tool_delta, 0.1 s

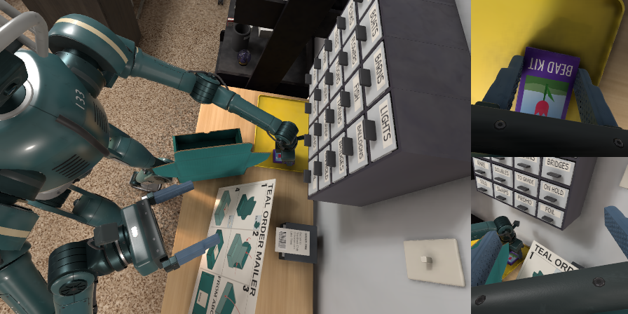R -19 458 64, 90 7 43, 43 -36 -83, 110. L 306 895 348, 34 94 -1, -6 1 -100, 54. Base. Camera 917, 10 93 35, 99 -10 0

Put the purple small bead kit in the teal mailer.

L498499489500500500490
